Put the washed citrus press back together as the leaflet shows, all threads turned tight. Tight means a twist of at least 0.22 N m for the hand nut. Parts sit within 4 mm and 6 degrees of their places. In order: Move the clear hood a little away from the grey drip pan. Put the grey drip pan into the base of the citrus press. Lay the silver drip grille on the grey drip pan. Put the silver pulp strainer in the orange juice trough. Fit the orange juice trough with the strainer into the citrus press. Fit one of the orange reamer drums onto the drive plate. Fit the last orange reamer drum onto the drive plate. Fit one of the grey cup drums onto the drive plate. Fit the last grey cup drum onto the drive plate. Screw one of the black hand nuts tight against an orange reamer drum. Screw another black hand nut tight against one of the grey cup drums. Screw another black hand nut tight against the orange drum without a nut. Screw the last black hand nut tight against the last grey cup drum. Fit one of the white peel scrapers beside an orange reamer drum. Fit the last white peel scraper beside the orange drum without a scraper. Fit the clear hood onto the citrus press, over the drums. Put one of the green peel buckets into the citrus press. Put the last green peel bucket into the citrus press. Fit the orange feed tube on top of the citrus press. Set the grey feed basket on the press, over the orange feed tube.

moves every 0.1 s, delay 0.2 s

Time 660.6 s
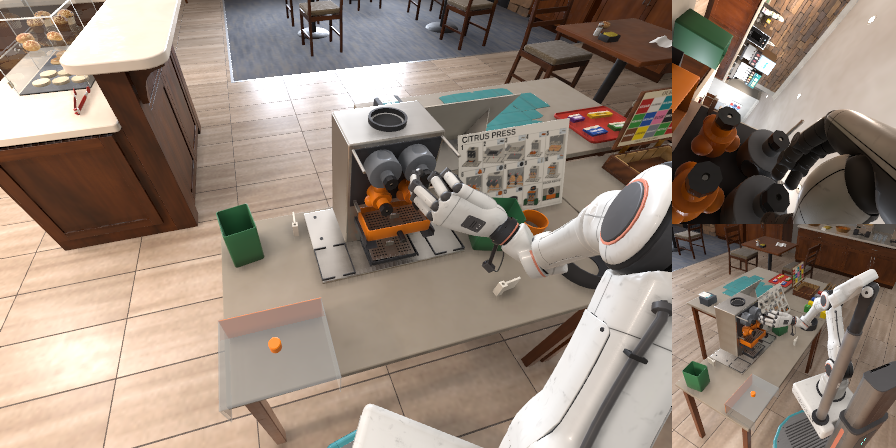C548 R556628402473497596404490473039t521536677i534597678m509597678r486557594l470556585e572547289

R500499498511502449500
R501499498511502451500
R500498498510502452500
R500498498509503458500
R500499498507503465500
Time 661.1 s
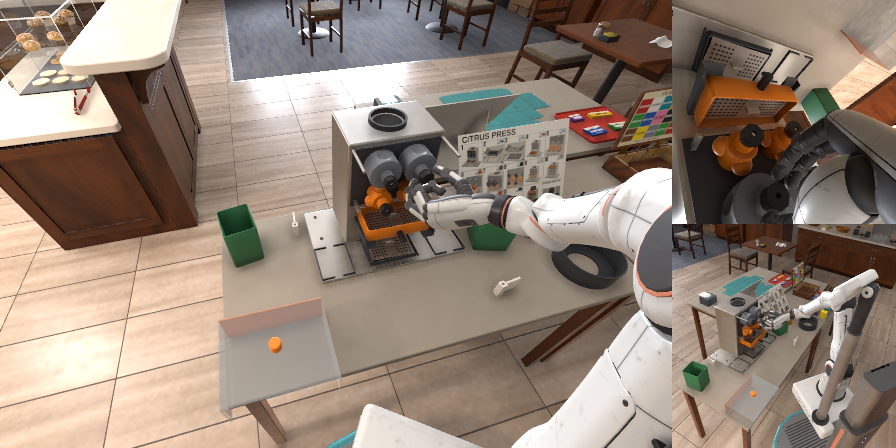C548 R556628402471497596439578485039t521536677i534597678m509597678r486557594l470556585e558535268

R501500498506502470500
R501499499506502473500
R500500499504502481500
R500501498501502492500
hold
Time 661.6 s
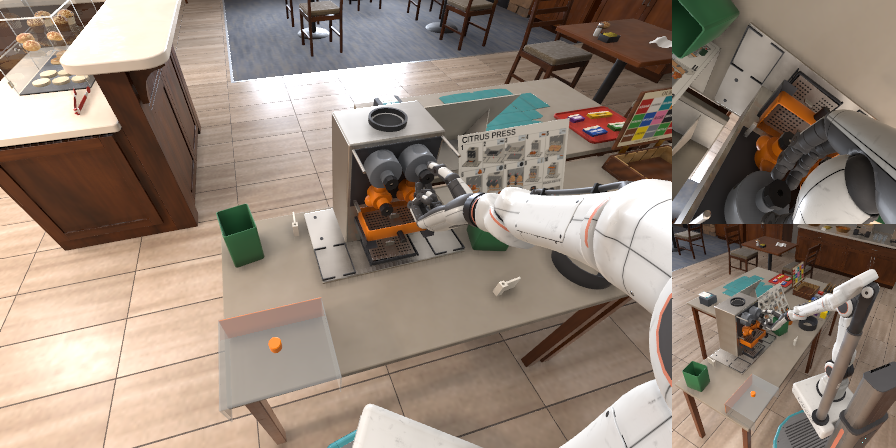C548 R557627402471498596496600501039t521536677i534597678m509597678r486557594l470556585e551533258

hold
R500500499
hold
hold
R500500499
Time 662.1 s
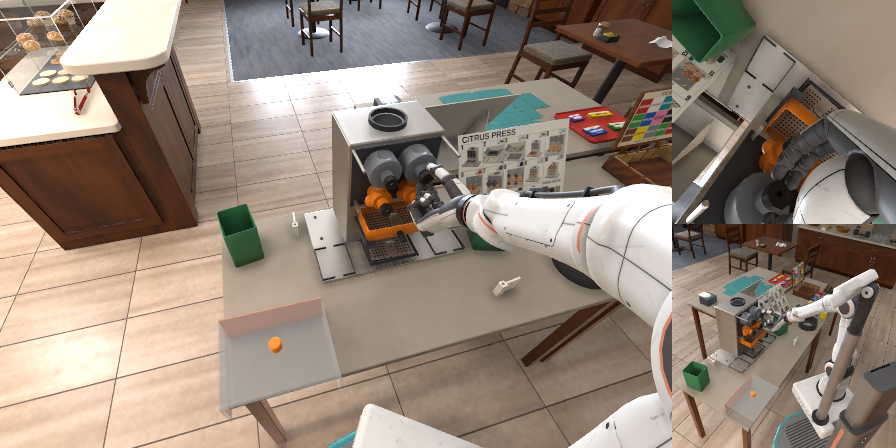C548 R556628402473499596499600501039t521536677i534597678m509597678r486557594l470556585e551532258

hold
R500500499
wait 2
Rt500505500i500496500m500496500
Rt500507500i500494500m500495500
Rm500495500
Rt500506500i500494500m500495500
Rt500501500i500499500m500495500
Rm500495500
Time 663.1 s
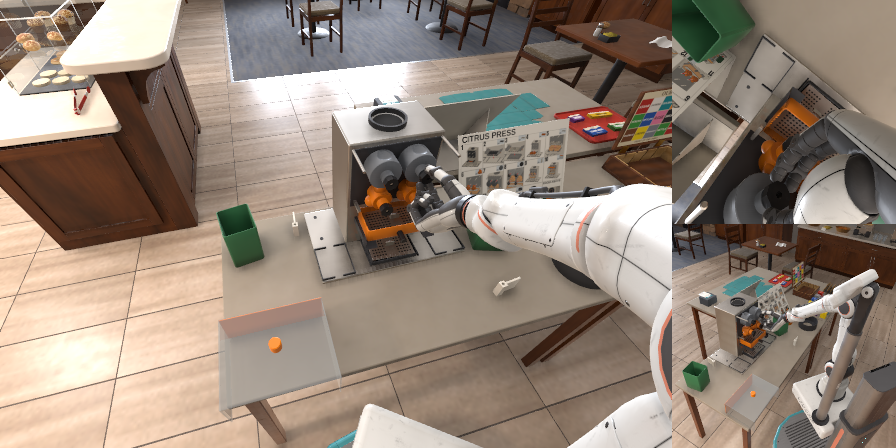C548 R556628402473499596499600501029t521542677i534593679m509592678r486557594l470556585e551533258

R500499500t500505499i500496499m500499500
Rt501517495i499490497m500495497r500500498l500500498
Rt502526492i498486496m500491495r500500496l501500496
Ri498486496r500500496l501501496
R500499499499500502500t503525492i498485496m499490496r500500496l501501496
R500499499497500512500t503526492r500500496l501501496
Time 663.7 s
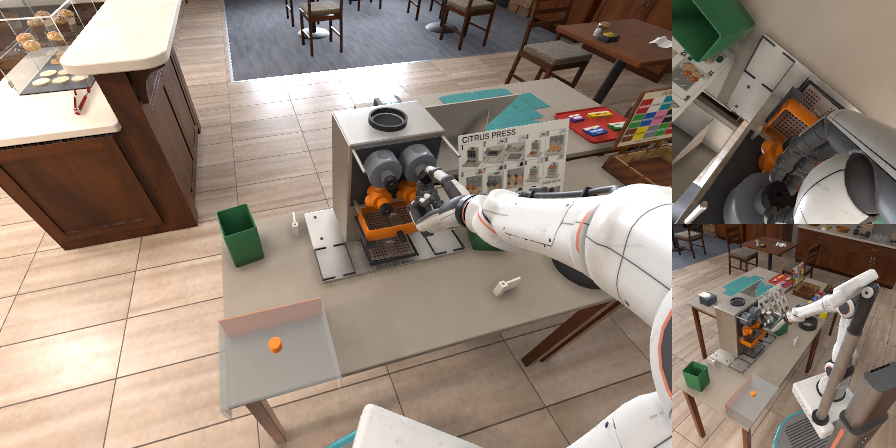C548 R556628402473499596499600501025t521544677i534591678m509588677r486557591l470556582e551533258

R501500499494500522500t503527491i497484495m499489495r500501496
R501500499492499527500t504530490i496482495m500488495r500501496l500501497
R501500499492499530500t505532489m500487495r500501496l500501497
R501501499491499537500r500501496l500501497
R500501499489499542500i497483494r500501496l500501497
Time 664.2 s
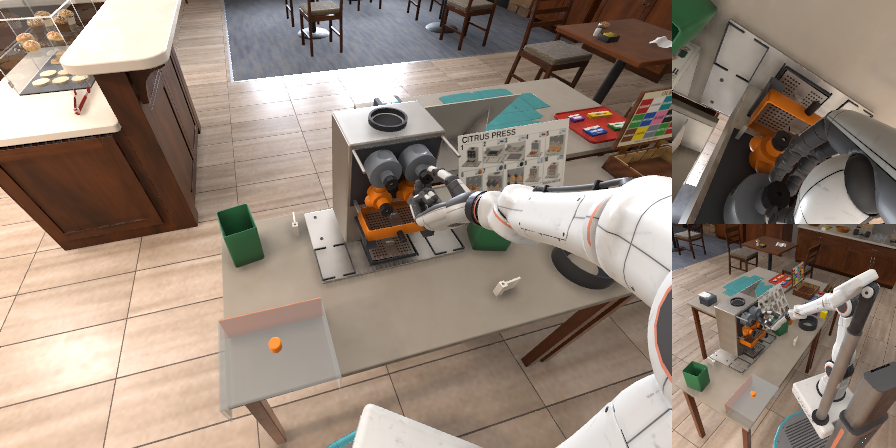C548 R556628402474500596460591489024t520544677i534590679m509587677r486558584l470558576e554534264

R500501499488498545500
R500501499489498548500t506533488r499502498l500501498
R500502499489498550500
R499502499488498552500
R499502498488499552500r500502499
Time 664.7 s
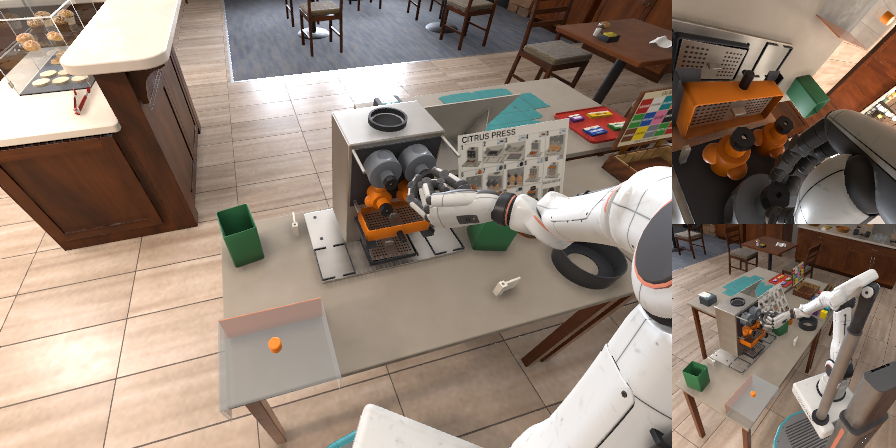C548 R556628402474501597409534475023t520544677i535590678m509587677r486559580l469559573e568542282

R499502498489499549500
R498502498491499546500
R498501498491499543500
R497501498492500540500t508533489
R497501498492500538500
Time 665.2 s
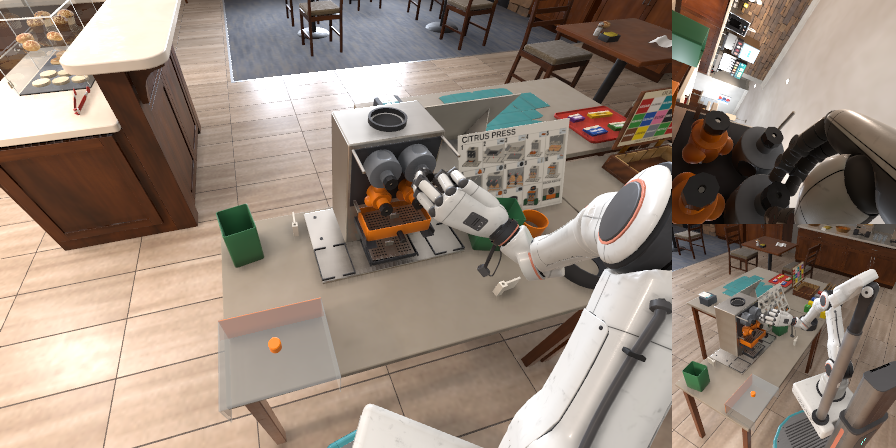C548 R557628402473502596421442479023t519544677i535590678m509587677r486561579l469559572e577556299

R497501498492500536500
R497500498493500535500
R497500498493500535500
R497500498492500536500
R497499498491500537500
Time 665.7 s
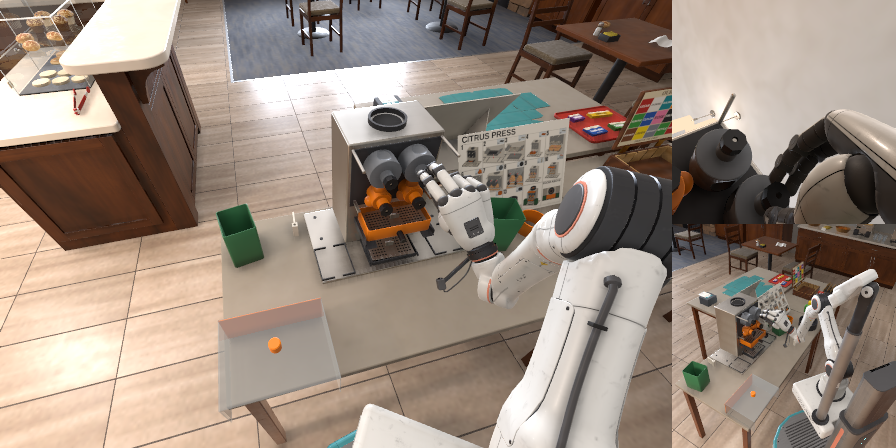C548 R557628402472501596477403494024t520544677i534590678m509587677r486561579l469559572e572563308

R497499498490500540500
R497498499488500545500t509533488i497483494
R497498499488500547500
R497498498489501544500
R497497498489501540500
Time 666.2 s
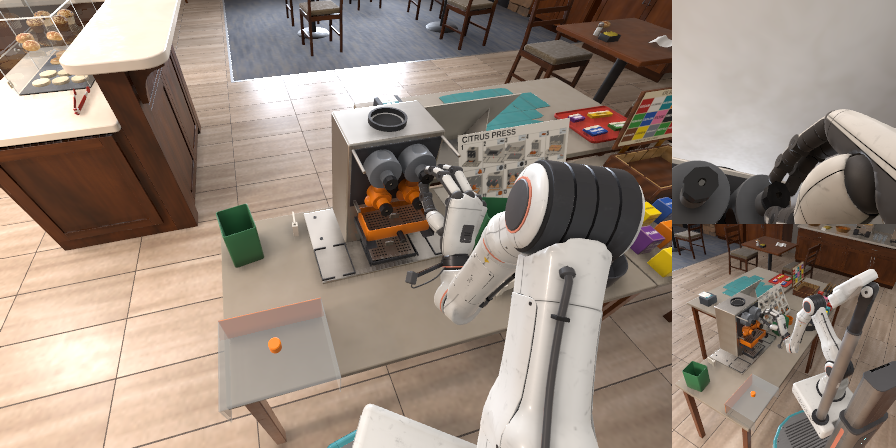C548 R557629402472500596551415515023t519544677i535590678m509587677r486561579l469559572e556559308

R498497498488500539500
R498496499488500538500
R498496499489500536500
R499496499489500536500
R499496499488499536500
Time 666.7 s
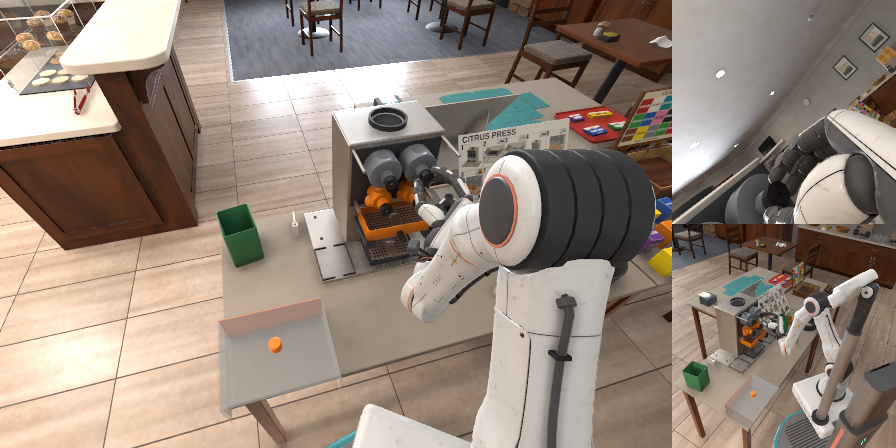C548 R557629402473498596595485527023t520544677i535590678m509587677r486561579l469559572e546545292

R499496499488499537500
R500496499488499536500
R500496499488499535500
R500497499489499534500t509533489i496481494
R501497499493499521500
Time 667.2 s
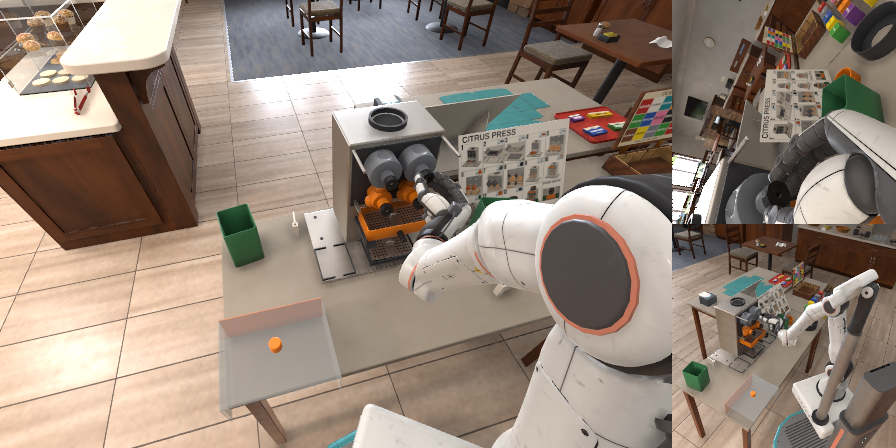C548 R556629402473498596580555523023t521544677i535591678m509587677r486561579l469559572e547535268

R502497499497499507500
hold
hold
Rt505526491i497483495m500490496
R501498499501500498500t502510498i499494499m500496499
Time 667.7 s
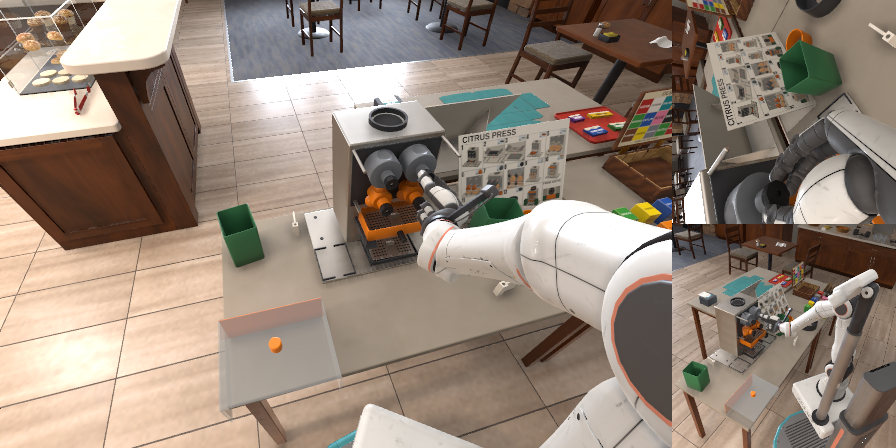C548 R556629402473499596568571519024t523545677i534592679m509587677r486561579l469559572e548533262

Rt500499500i500501500m500501500
R501498500501500498500t500499500i500501500m500501500
R501498500502500494500t500498500i500501500m500502500
R501498500503500489500i500502500m500502500
R501499499506500479500t500494499i500504499m500504499r500499501l500499501
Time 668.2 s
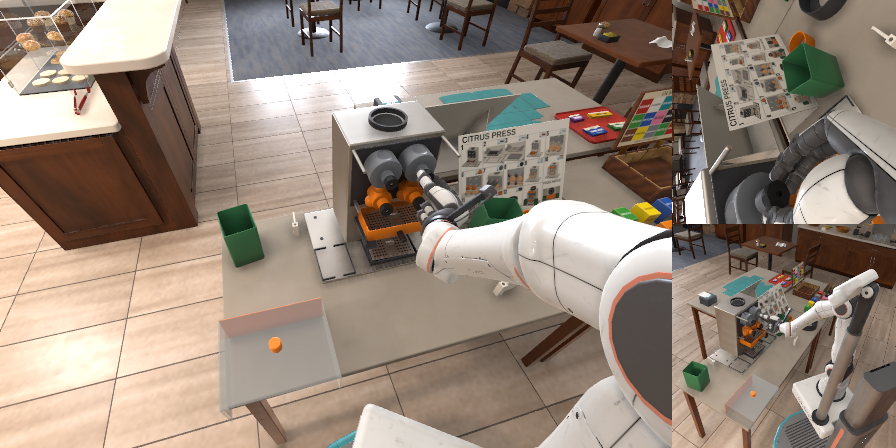C548 R556628402473500596573565521029t522542677i534594679m509590678r486561579l469559572e548533263

R501500499509500469500t500493499i499506499m500507499r500496504l501498505
R500501499511501465500t499495499i499503499m501507499r500497509l500498504
R500501499511501465500t499498500i500499500m501505500r500497509l501498508
R500501499511501464500m500500501r500499505l500499505
R501501499512501464500i500498500r500500503l501500504
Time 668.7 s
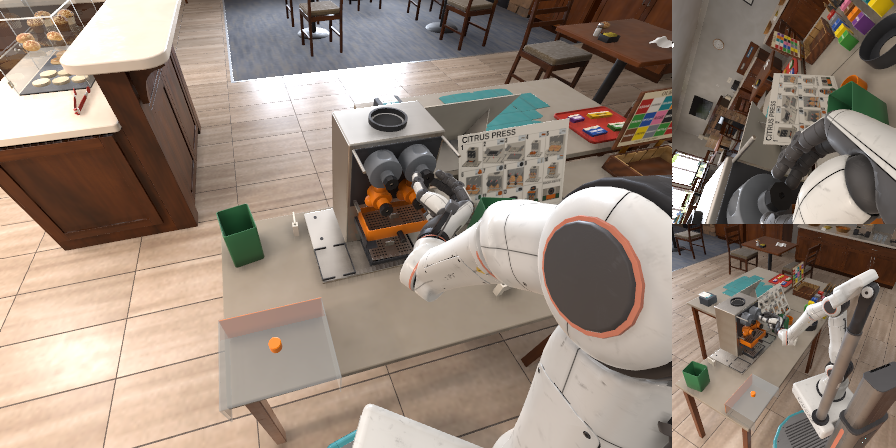C548 R557628402472501596595516527042t522536676i534599678m509599677r486557587l469557577e546538279

R500501499512500464500r500500503l501500502
R500501499512500464500m500499500l501500502
R501501499513500463500r500500503l500500502
R500501499513500462500l500500502
R500501499513500461500l500499502
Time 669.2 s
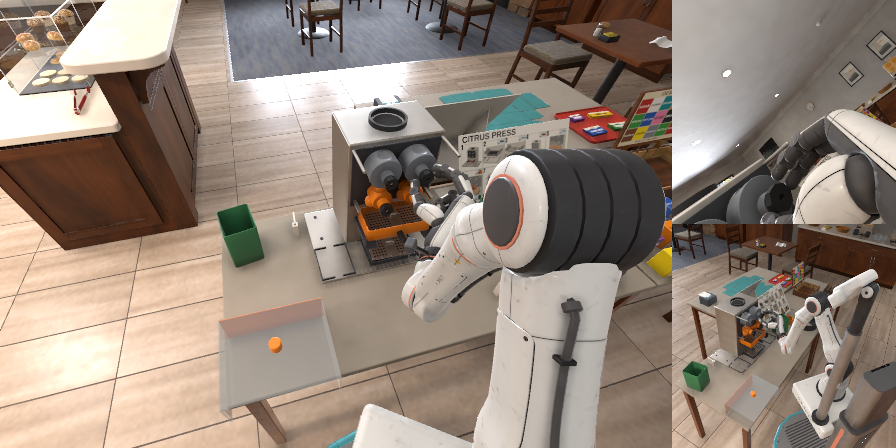C548 R557628402473501596581446523040t521536676i534597678m509597678r486557592l470556583e550551301

R501501499514499456500
R502501499515499451500
R502501499514499455500
R501500498512499462500
R501499498511499464500
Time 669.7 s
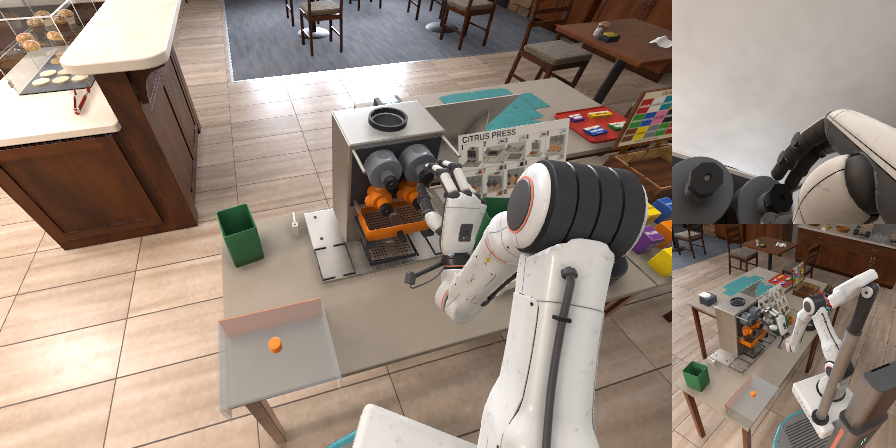C548 R556628402474501596512401504040t521536676i534597678m509597678r486557593l469555585e566563310

R501500498510499465500
R501500498509499465500
R501499498509499465500
R501499498509499464500
R501500498509500462500
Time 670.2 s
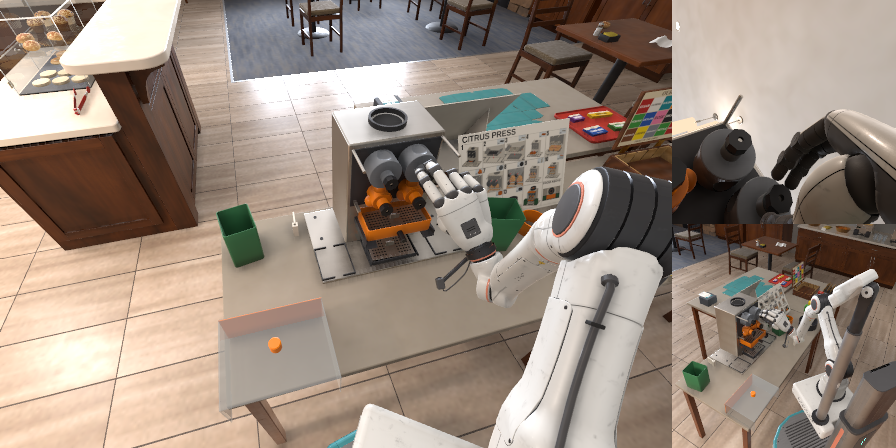C548 R556628402473498596448416484040t521536676i534597678m509597678r486557593l469555585e576561305

R501499498510500459500
R500500498510500456500
R501500498510501453500
R501499498511501450500
R500499498512501448500
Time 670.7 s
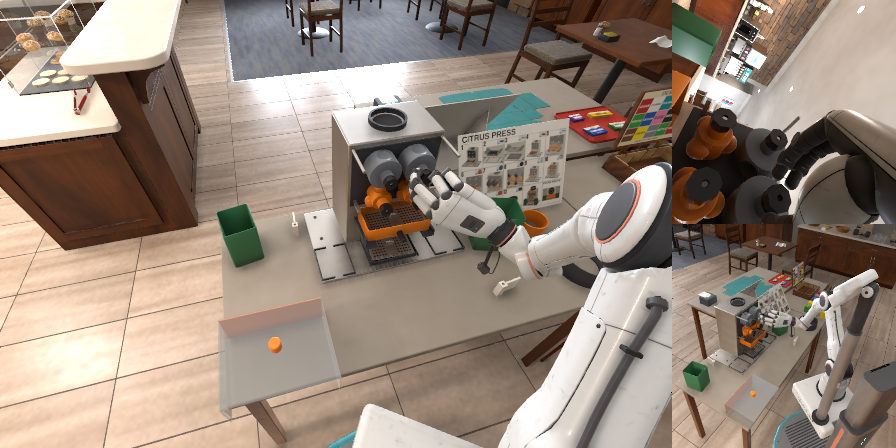C548 R556628402473497596405483473040t521536676i534597678m509597678r486557593l469555585e574550292

R500499498511501448500
R500499498511502449500
R501498498511502450500
R500498498510502452500
R500498498508502458500
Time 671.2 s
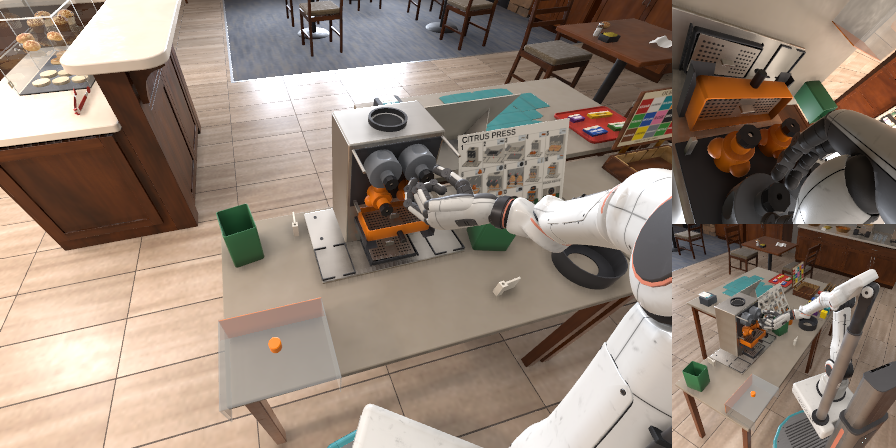C548 R556628402472496596434573483040t521536676i534597678m509597678r486557593l469555585e560537272

R500499498507503466500
R500500499506503472500
R500500499506502474500
R500500498504502481500
hold
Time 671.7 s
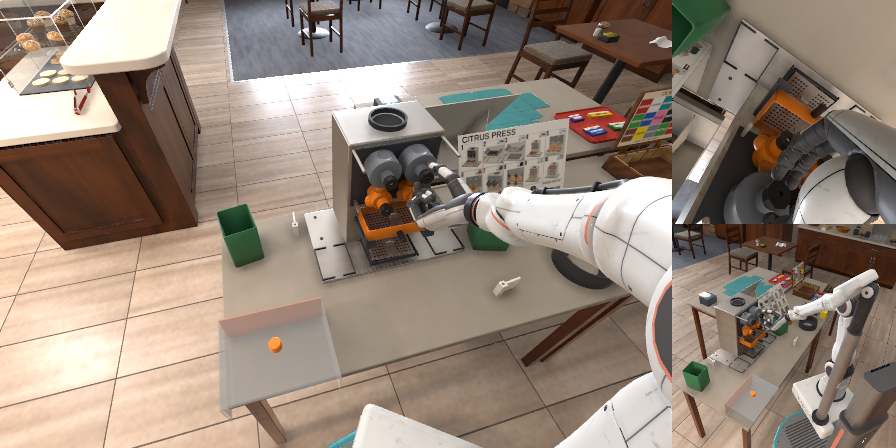C548 R556628403471498596493600500040t521536676i534597678m509597678r486557593l469555585e552533260

hold
hold
Ri500499500m500499500
Rt500504500i500495500m500495500
hold
